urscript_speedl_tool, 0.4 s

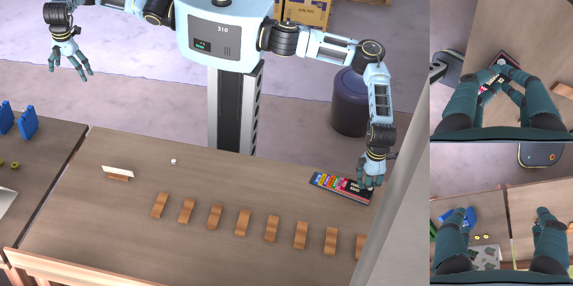R -485 1086 1405, 0 100 0, 92 0 -39, 112, tips 19 -66 131, 19 66 131, -19 66 131, -19 -66 131. L 495 1285 1076, 0 100 0, 17 0 -99, 0, tips 19 6 131, 19 -6 131, -19 -5 132, -19 7 131. Base. Camera 1352, 0 72 70, 100 0 0

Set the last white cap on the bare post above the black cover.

speedl(in_tool([0.001, 0.000, 0.000, 0.00, 0.00, 0.00]), a=5) # right
rq_move(0) # right
set_thumb([0.000, 0.000, 0.000]) # right
set_index([0.000, 0.000, 0.000]) # right
set_middle([0.000, 0.000, 0.000]) # right
set_ring([0.000, 0.000, 0.000]) # right
speedl(in_tool([-0.107, -0.042, -0.016, 0.00, 0.00, 0.00]), a=5) # left
rq_move(196) # left
set_thumb([0.000, 0.042, 0.003]) # left
set_index([0.000, -0.045, 0.005]) # left
set_middle([0.000, -0.048, 0.005]) # left
set_ring([0.000, 0.045, 0.005]) # left
set_base([0.000, 0.000, 0.000])
